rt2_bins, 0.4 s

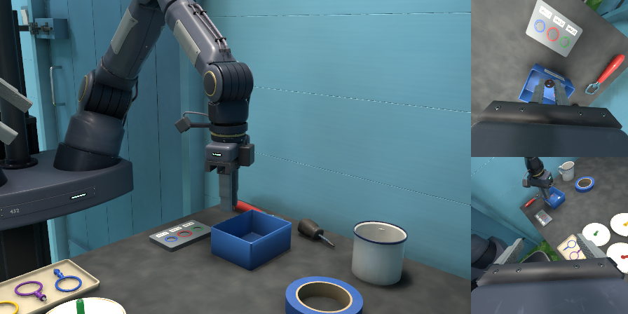R 415 -125 270, 24 71 -67, 85 -49 -21, 110. L 545 196 90, 1 1 -100, -47 88 0, 19. Camera 1145 -337 402, -71 65 -27, 67 74 1

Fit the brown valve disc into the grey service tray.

0 128 128 128 128 128 128 0 79 102 110 128 127 95 214
